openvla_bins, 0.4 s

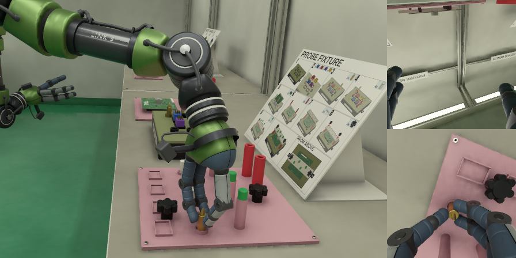R 17 132 597, -7 95 30, -56 -28 78, 5, tips 0 -12 146, 12 11 148, -12 10 147. L -428 -149 1286, 88 -36 33, -46 -40 79, 126, tips 0 75 145, 12 -74 147, -12 -74 147. Base. Camera 325, 6 -96 -28

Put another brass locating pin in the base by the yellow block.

129 122 128 128 128 128 0 128 133 127 128 123 128 128 129 128 128 128 128 128 128 128 255 128 128 128 128 128 128 128 128 128 128 128 128
